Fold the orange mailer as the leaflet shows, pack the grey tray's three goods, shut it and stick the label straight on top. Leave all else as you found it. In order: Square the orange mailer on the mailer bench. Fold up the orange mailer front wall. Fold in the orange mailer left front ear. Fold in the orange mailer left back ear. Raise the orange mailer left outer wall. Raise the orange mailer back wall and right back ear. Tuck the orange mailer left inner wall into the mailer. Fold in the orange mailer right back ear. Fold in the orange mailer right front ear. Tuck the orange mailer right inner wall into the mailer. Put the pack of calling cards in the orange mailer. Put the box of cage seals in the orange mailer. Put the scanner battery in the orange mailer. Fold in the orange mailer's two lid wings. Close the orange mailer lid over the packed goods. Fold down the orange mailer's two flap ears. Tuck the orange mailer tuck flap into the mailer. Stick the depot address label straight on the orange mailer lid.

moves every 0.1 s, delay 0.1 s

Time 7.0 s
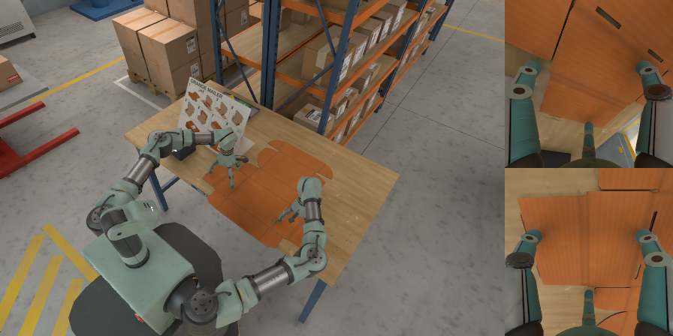C550 R553785409495600494465504594143t500418647i571541647m429541647e547731343 L472785476495600493535495406142t500582647i572458646m429459647e410714457

R492498494 L495498491
R486498486 L489497483i497502502
R480498479m503499501 L483497475i496503502
R478498474499499501500 L478498470499499501500i496503502
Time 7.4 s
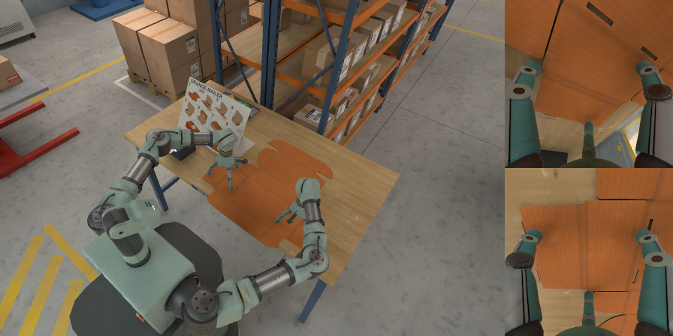C550 R550785406494600493465505594143t500418647i571541647m427542646e548731341 L470785473494600493535495406142t500582647i572458646m429459647e407713458

R477498473m504498502 L477499469
R478499474 L478499471499499500500
R480499476 L480499473
R486499483m503499501 L486499481
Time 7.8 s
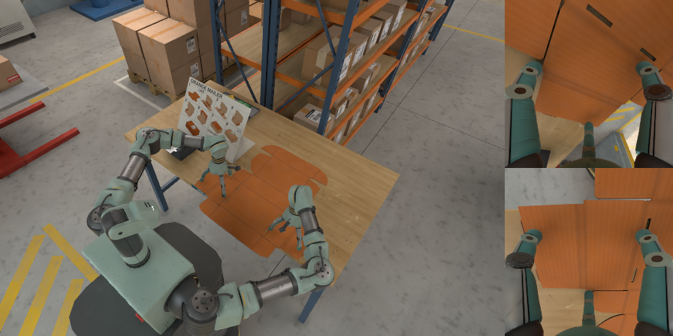C550 R543785398494600492464505593143t500418647i571541647m429541646e551733332 L463785463494600492536495407142t500582647i571459647m429459647e397712460

hold
hold
hold
R501492500t500504500i497498500m501499501 L499492501t500496500i495503501m504502500
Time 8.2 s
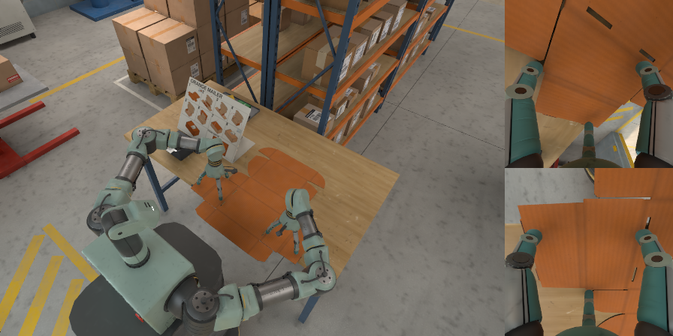C550 R540784394494600492464505593143t500418647i571541647m430541647e552734329 L460785459494600492536495407142t500582647i570460647m429459647e394712460

R502485500t500512500i490494500m500499500 L499485502t500488500i490506500m511506500
R504479501t500512500i490494500m499500500 L499479504t500488500m510506500
R504478501501499499500t500510499i491495499 L500478501499500499500t500490500i492504499m509506500
R507480504508500494500t500506500i491495500 L504479489496503490500t500494500i492505499m509506500
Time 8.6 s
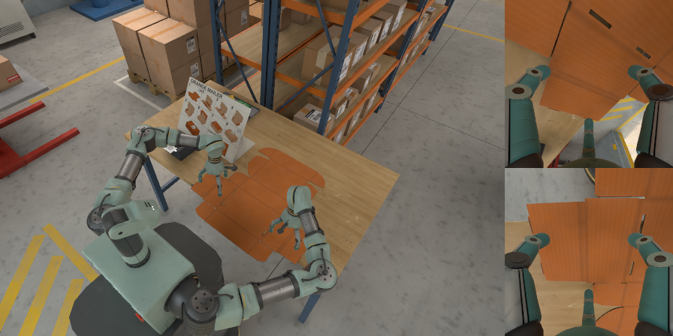C550 R541780394494599492464505593132t500430647i561535647m429540647e552731329 L460780460494599492536494407123t500570647i560465647m440465647e393710460

R510482508515500488500t500505500i490495500 L509480476493507480500t500495500i491505500m510505500
R512483510520500484500t500504500i490494500e505501483 L511480467490510473500t500495500i490505500m510505500
R512484511522500483500t500505500i490494500e505503480 L512480466490510471500t500493500i490506500m510505500
R514485513522501485500t500505500i490494500e504508480 L511485468496511472500t500492500i490506500m510506500e467527499
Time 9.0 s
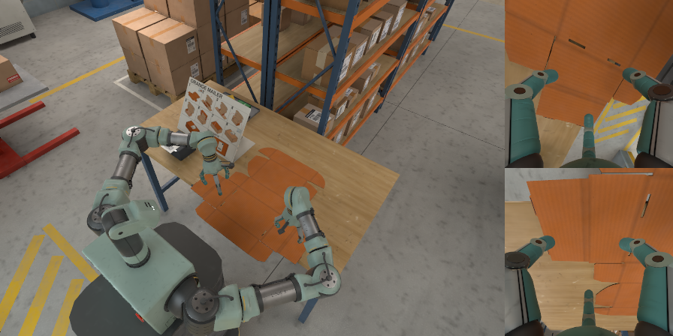C550 R545773398509599510464494593119t500437647i549528647m429541647e554729325 L464772451517597482524478405102t500563647i549471647m451471647e385711461

R517488515522501489500t500505500i491495500 L511492470503511474500t500492500i491505500m509505500
R521493521523502497500t500505500i496498500 L511498472511511475500t500492500i496502500m504503500
R526497525524502505500t500505500i497498500 L510501474516510475500t500492500i497502500m503502500
R529501527525503511500t500505500 L510502474518510475500t500492500
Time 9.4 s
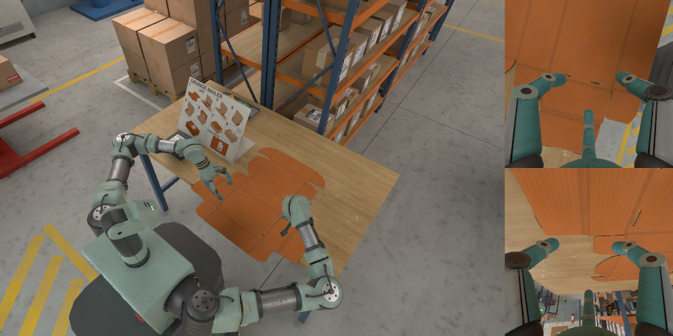C550 R552770405520591537464472589108t500443647i540523647m429541647e555734318 L468770440545588482503479402081t500552647i541476647m460477647e373720461

R529501528525503512500t500505500 L509503474519511476500t500499500i493504499m507504499
R529501528525503512500t500504500 L509503475519511476500t500490498i482510496m517510496
R529501529525503512500t500504500 L509504475519510476500t500497500i501500500m499499500
R529502529525503512500t500503500 L509504475519510475500t500499500
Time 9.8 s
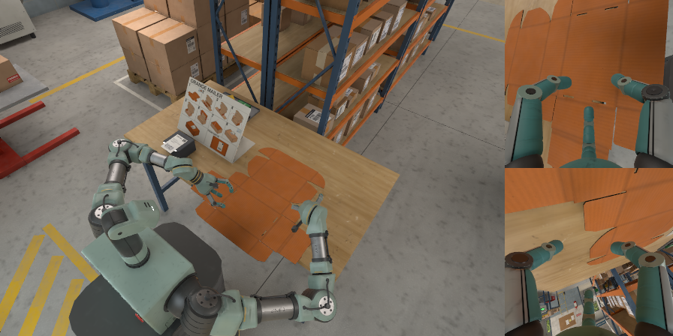C550 R563770416509577563473441576103t500449647i539522647m429541647e552747313 L473771432569572494487504401059t500543646i530483645m470483645e367728459

R527502528524503512500t500503500 L509504476518510476500
R522502523520502509500t500503500 L507503480515509480500e492541487
R517501517515502507500 L506501484512507485500i501499500e493549483
R513500513512502505500t500502500 L505501487510505488500e494561475
